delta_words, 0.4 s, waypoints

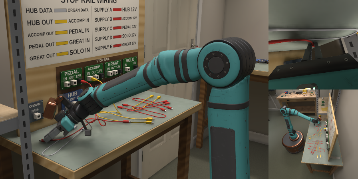R -323 499 1089, -76 65 -9, 12 0 -99, 11. Base. Camera 1374, 0 27 96, 100 -1 0

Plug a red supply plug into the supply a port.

R right 67 up 47 away 5 cw 7 close 11 B500500500
